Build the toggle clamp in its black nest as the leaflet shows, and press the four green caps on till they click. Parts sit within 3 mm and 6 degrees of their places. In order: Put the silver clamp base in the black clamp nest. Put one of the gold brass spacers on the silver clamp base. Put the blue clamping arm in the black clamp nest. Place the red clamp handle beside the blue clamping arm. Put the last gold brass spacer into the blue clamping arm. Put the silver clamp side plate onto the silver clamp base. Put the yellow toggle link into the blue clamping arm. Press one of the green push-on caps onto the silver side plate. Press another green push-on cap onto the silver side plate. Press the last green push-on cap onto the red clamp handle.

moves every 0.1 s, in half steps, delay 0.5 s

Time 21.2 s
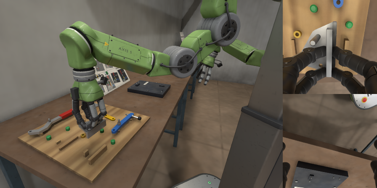C523 R590569483466594501498501400126t518426647i518574647m482574647r482426647e647527415 L456568356499600500588501453001t518508646i518490646m482490646r482508646e528522379

L508498590
L514498591
L518496591
L522494591504500502500
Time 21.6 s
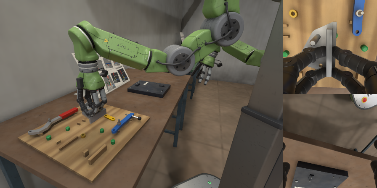C523 R590568483466594501498501400126t518426647i518574647m482574647r482426647e647527415 L453567375499600500589501454001t518507646i518490646m482490646r482508646e528522383

L526496589
L528496587
L532496586502498500500
L536496582t500477486i500533479r500471483
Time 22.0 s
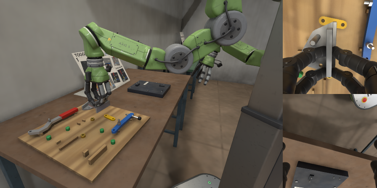C523 R590569483466594501498501400126t518426647i518574647m482574647r482426647e647527415 L454568394499600500589501455001t518507646i518490646m482490646r482508646e530521388

L539496578
R502498498 L545496576e511502513
L549494574504498500500
L553494574
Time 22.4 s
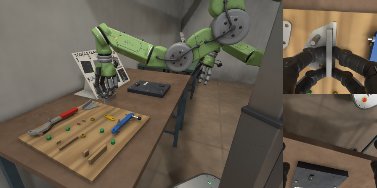C523 R590569483466594501498501400126t518426647i518574647m482574647r482426647e647527415 L458567414498600501589502455001t518507646i518490646m482490646r482508646e532521391

L557496573
L565500569
L569500565
L571498561502498500500
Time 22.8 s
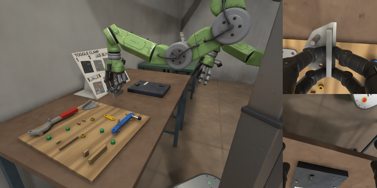C523 R590569483466594501498501400126t518426647i518574647m482574647r482426647e647528415 L466567431498600501590503456001t519507646i518490646m482490646r482508646e535520395

L571498557
L576498553
Re500498500 L580498550e516504503
L580496546502500500500r500472484
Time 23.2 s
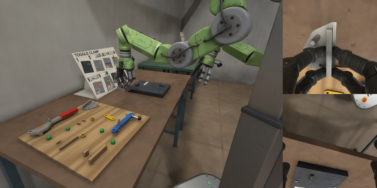C523 R590568483466594501498501400126t518426647i518574647m482574647r482426647e647528415 L478567446497600502590503456001t519507646i518490646m482490646r482508646e538519397

L580494542
R502498498502500502500 L582496538502498500500
L585498534
L585502528
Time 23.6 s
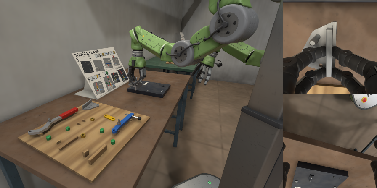C523 R590569483466594501498501400126t518426647i518574647m482574647r482426647e647528415 L493568459497600502590504457001t519507646i518490646m482490646r482508646e542518398

L581504524
L575512517502498498500
L566516511
R500500498 L552522506
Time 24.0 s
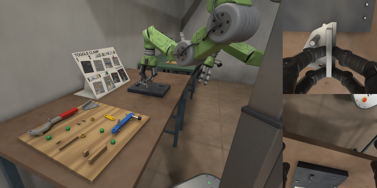C523 R590568483466594501498501400126t518426647i518574647m482574647r482426647e647528415 L510568468496600502591505458001t519507646i518490646m482490646r482508646e545518398

L538526504502500500500
L522528503
L510526502
L502520500
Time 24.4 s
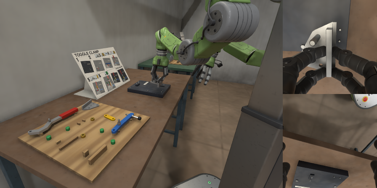C523 R590568483465594502498501400126t518426647i518574647m482574647r482426647e647528415 L527569474496600503591505459001t519507646i518490646m482490646r482508646e548518398

L500512498
L500504496
Li500534478m500531481
hold
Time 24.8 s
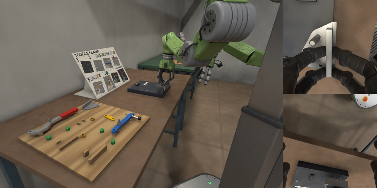C523 R590569483465594502498501400126t518426647i518574647m482574647r482426647e647528415 L535575475495600503591505459001t519507646i518490646m482490646r482508646e550520398

hold
hold
hold
hold
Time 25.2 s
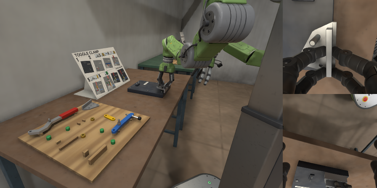C523 R590569483465594502498501400126t518426647i518574647m482574647r482426647e647528415 L535579476496600503591505459001t519507646i518490646m482490646r482508646e550521397

Lt500476486r500473485
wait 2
L500498498
L498500498
L498504498502502500500
L500508498
L500510498502502498500
L500496496500500500500
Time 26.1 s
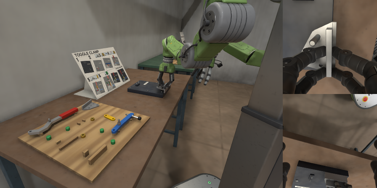C523 R590569483465594502498501400126t518426647i518574647m482574647r482426647e647528415 L535579475496600503591505459001t519507646i518490646m482490646r482508646e550521397

L502496496500500500500
hold
hold
hold
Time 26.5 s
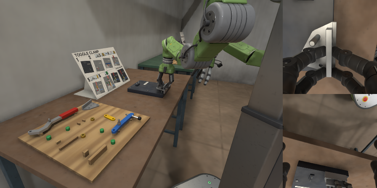C523 R590569483465594502498501400126t518426647i518574647m482574647r482426647e647528415 L535580476496600504591505458001t519507646i518490646m482490646r482508646e550521397

hold
hold
L502496498502502502500
L504496498502504502500
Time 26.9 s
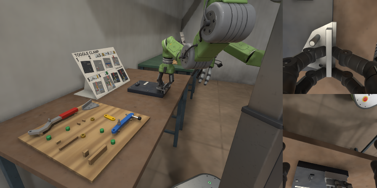C523 R590569483465594502498501400126t518426647i518574647m482574647r482426647e647528415 L535580475497600504591505458001t519507646i518490646m482491646r482508646e550521397

L504498498
L502500498
L500500498500500500500
L500502498
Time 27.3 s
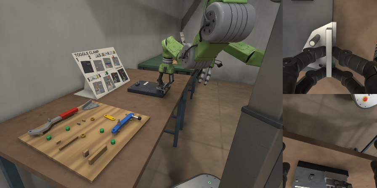C523 R590569483465594502498501400126t518426647i518574647m482574647r482426647e647528415 L535580475497600504591505458001t519507646i518490646m482491646r482508646e550521397

L500504498
L500506498
L502504498
hold
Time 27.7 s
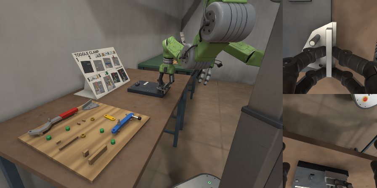C523 R590569483465594502498501400126t518426647i518574647m482574647r482426647e647528415 L536581475496600505590506457001t519507646i518490646m482491646r482508646e550522396

hold
hold
Lt500476485i500534477m500531482r500474486
hold
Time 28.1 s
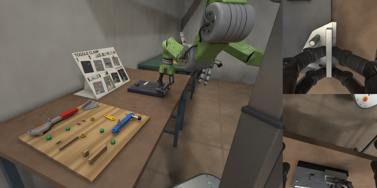C523 R590569483465594502498501400126t518426647i518574647m482574647r482426647e647528415 L535582475496600505590506456001t519507646i518490646m482491646r482508646e550522396

L498498498
L500500498
L500500498
L500500498
L500502498
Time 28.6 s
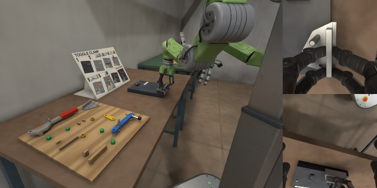C523 R590569483465594502498501400126t518426647i518574647m482574647r482426647e647528415 L536583475496600505590506457001t519507646i518490646m482491646r482508646e550522396

hold
L502500498
L502502498
L500502498
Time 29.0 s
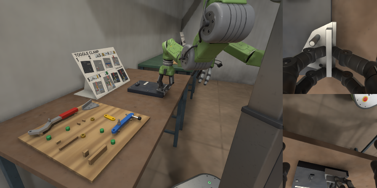C523 R590569483465594502498501400126t518426647i518574647m482574647r482426647e647528415 L535583475496600505590506457001t519507646i518490646m482491646r482508646e550522396

L500502498
L500502498
L502502498
hold
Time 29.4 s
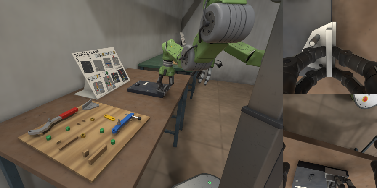C523 R590569483465594502498501400126t518426647i518574647m482574647r482426647e647528415 L535584475496600505590506457001t519507646i518490646m482491646r482508646e550522396

hold
L500498498
hold
hold
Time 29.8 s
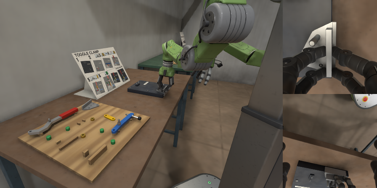C523 R590569483465594502498501400126t518426647i518574647m482574647r482426647e647528415 L535585475496600505590506457001t519507646i518490646m482491646r482508646e550523396

hold
L500496498
hold
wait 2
L502498498t500482490i500526485m500522488r500481491
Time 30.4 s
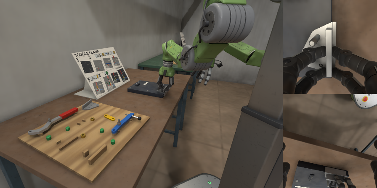C523 R590569483465594502498501400126t518426647i518574647m482574647r482426647e647528415 L535585475496600505590506457001t519507646i518490646m482491646r482508646e550523397

Lt500495498i500508497m500507498r500494498
Lt500501500i500499500m500499500r500501500
L500500498t500501500i500499500m500499500r500501500
Lt500502500i500499500m500499500r500502500
L500500498t500502499i500499499m500498499
Lt500505500i500495500m500495500r500505500
Lt500506500r500505500
Li500497500
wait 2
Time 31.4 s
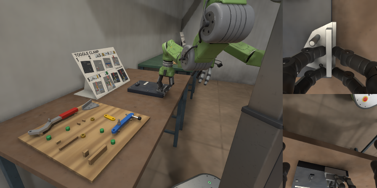C523 R590569483465594502498501400126t518426647i518574647m482574647r482426647e647528415 L535585475496600505590506457007t519510646i518487647m482488647r482511647e550523397

hold
L502496498
L502494498
L502482498
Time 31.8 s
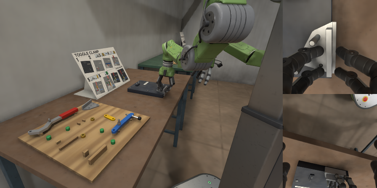C523 R590569483465594502498501400126t518426647i518574647m482574647r482426647e647528415 L535585475496600505590506457017t519516646i518483646m482484647r482516647e550523396

L500470498
L500458500
L496452498
L478454493498508500500
L454464488498518498500
L435476485498526498500
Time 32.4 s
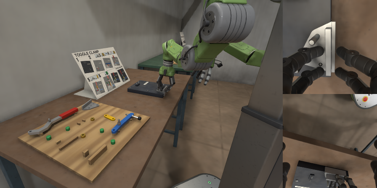C523 R590569483465594502498501400126t518426647i518574647m482574647r482426647e647528415 L536583475496600505590506457017t519516646i518483646m482484647r482516647e550522396

L423486481498532500500
L419492476500534500500
L419494470500534500500
L418498464498534502500
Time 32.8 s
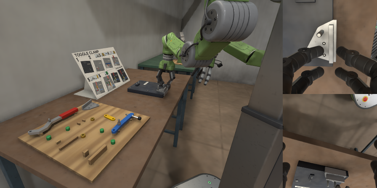C523 R590569483465594502498501400126t518426647i518574647m482574647r482426647e647528415 L534574475496600505589506455017t519516646i518483646m482483647r482516647e549519397

L420500460498536502500
Re500498500 L420500460500536502500e482514503
L422500458498534502500e480512505
Re500498500 L424500455498534502500e478510505
